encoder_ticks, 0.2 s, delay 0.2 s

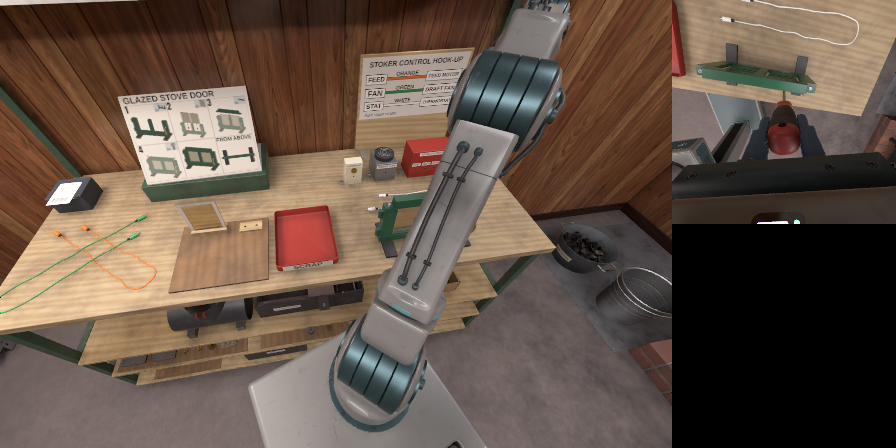R joints 59 32 -1 63 0 86 125, 354 -505 405, -1 1 -100, -8 -100 -1, 31. Torso joints 590. Base. Head -28 50. Camera -8 113 777, 57 -30 -77, -47 -88 0
2722,2416,2039,2759,2050,3025,3465,31,590,0,0,2048,1729,2616

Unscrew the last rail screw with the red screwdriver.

2731,2516,1945,2638,2112,3043,3924,21,589,0,0,2048,1729,2616
